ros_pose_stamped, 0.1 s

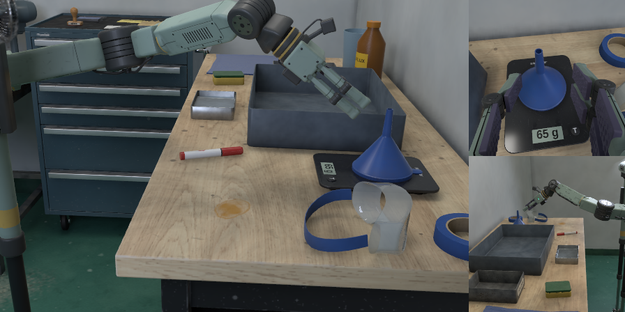R 117 -820 161, -11 -80 -59, -99 13 0, 60. Camera -896 -634 439, 93 3 -37, 4 -100 3
pose: {position: {x: 0.1166, y: -0.8202, z: 0.1608}, orientation: {x: 0.586, y: -0.671, z: 0.300, w: 0.340}}
gripper: {position: 0.0596}

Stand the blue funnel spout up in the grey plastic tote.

pose: {position: {x: 0.1155, y: -0.8255, z: 0.1578}, orientation: {x: 0.585, y: -0.670, z: 0.304, w: 0.343}}
